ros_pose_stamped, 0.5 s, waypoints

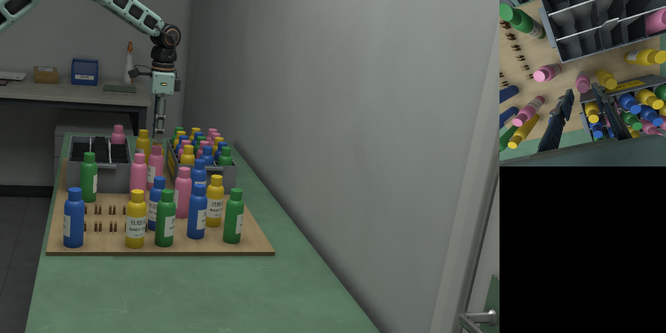R 586 167 185, -1 0 -100, -2 100 0, 44. Base. Camera 425 -1547 609, 24 93 -28, 97 -22 11
pose: {position: {x: 0.5859, y: 0.1670, z: 0.1847}, orientation: {x: 0.008, y: -1.000, z: -0.001, w: 0.003}}
gripper: {position: 0.0440}
base: {forward: 0.0000, left: 0.0000, turn_left: 0.000}

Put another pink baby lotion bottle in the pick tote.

pose: {position: {x: 0.5867, y: 0.1671, z: 0.1472}, orientation: {x: 0.006, y: -1.000, z: -0.002, w: 0.002}}
base: {forward: 0.0001, left: 0.0000, turn_left: 0.000}
